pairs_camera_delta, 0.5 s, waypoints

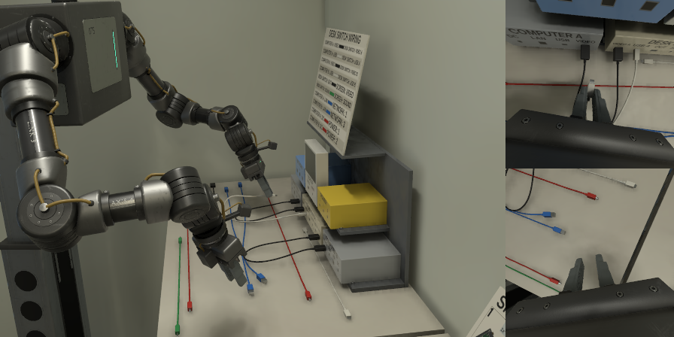R -36 234 1188, 36 77 53, 66 19 -73, 23. L 52 79 1811, 46 86 23, -8 29 -95, 11. Base. Camera 1486, -5 -95 -29

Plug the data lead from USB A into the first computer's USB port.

R: position x=+0 y=+0 z=+0 | L: position x=+51 y=+5 z=+62 rotation rx=-0.2 ry=-10.0 rz=-3.3 grip=-11 | base forward=+0 left=+0 turn_left=+0.0
